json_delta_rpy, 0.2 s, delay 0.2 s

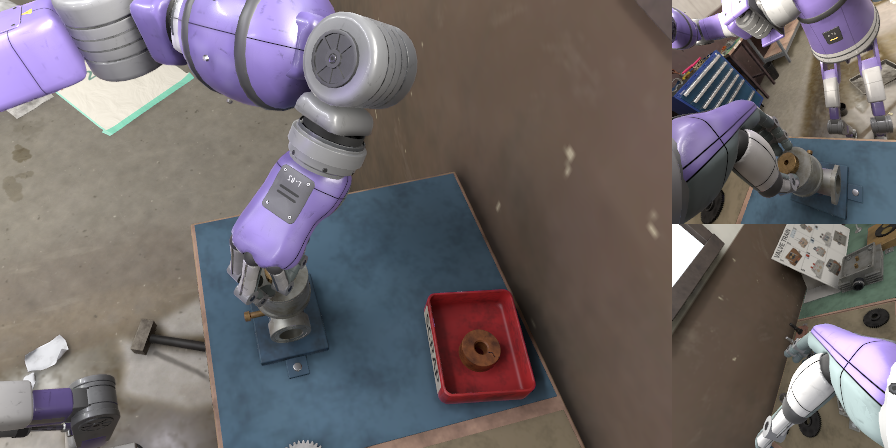R 467 -354 270, 88 37 -29, 26 -90 -36, 96, tips 15 -12 123, 21 106 124, 4 106 125, -13 107 122. L 491 -14 131, 0 0 -100, 81 58 0, 32, tips 14 -23 124, 24 -70 125, 6 -71 125, -10 -40 64. Camera 471 -281 611, 16 52 -84, 96 -28 1

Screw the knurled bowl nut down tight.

{"right": {"position": {"x": 0.1, "y": 0.1, "z": 0.0}}, "left": {"position": {"x": 0.7, "y": 0.5, "z": 0.5}, "rotation": {"roll": -0.1, "pitch": 0.1, "yaw": 22.7}}}
